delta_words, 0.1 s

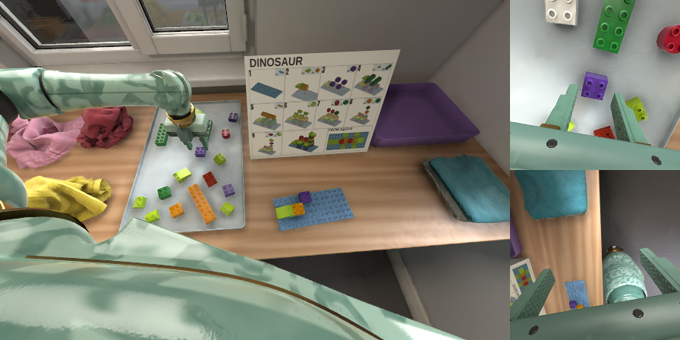R 558 152 72, 0 100 0, 24 0 -97, 110. L -191 457 345, 1 100 0, 100 -1 -2, 44. Base. Camera 508, 0 87 48, 100 0 0

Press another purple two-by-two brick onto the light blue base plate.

R right 0 L right 1 tipaway 0 B500500500
